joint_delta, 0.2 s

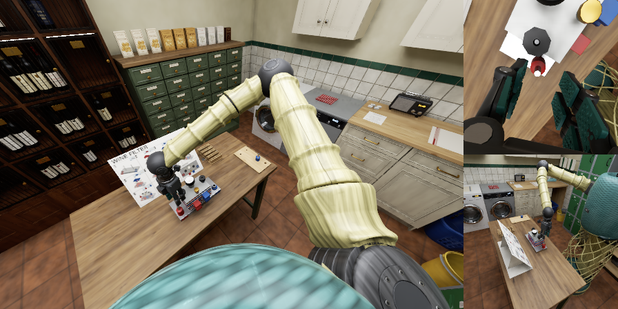R joints 107 19 59 118 94 60 148, 566 64 173, 0 1 -100, -81 -59 0, 44. Torso joints 821. Base. Camera 126 -31 812, 66 -27 -70, -38 -92 0

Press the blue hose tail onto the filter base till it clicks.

R523548507513526520456500 B500500500
